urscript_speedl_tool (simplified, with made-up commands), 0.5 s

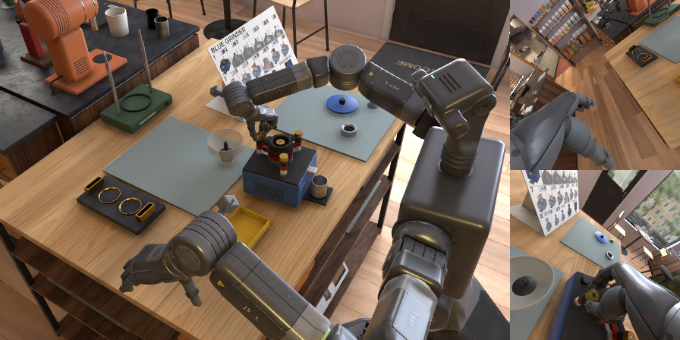R -9 954 1194, 0 100 0, 64 0 77, 19, tips 15 30 125, 24 64 126, 7 63 126, -10 40 66, -21 39 59. L -170 734 496, 0 100 0, 90 0 -44, 96, tips 15 12 123, 21 -106 124, 4 -106 125, -13 -107 122, -28 -104 102. Base. Camera 1142, -2 68 73, 100 2 0

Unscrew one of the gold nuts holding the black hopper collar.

right: speedl(in_tool([0.001, 0.001, -0.001, 0.00, -0.01, -1.44]), a=5)
right: rq_move(252)
right: set_thumb([0.003, 0.027, -0.012])
right: set_index([-0.001, -0.012, -0.005])
right: set_middle([-0.001, -0.011, -0.006])
right: set_ring([0.000, 0.000, -0.006])
right: set_little([0.002, -0.001, -0.006])
left: speedl(in_tool([0.000, 0.001, 0.000, 0.00, 0.00, 0.00]), a=5)
left: rq_move(0)
left: set_thumb([0.000, 0.000, 0.000])
left: set_index([0.000, 0.000, 0.000])
left: set_middle([0.000, 0.000, 0.000])
left: set_ring([0.000, 0.000, 0.000])
left: set_little([0.000, 0.000, 0.000])
set_base([0.000, 0.000, 0.000])
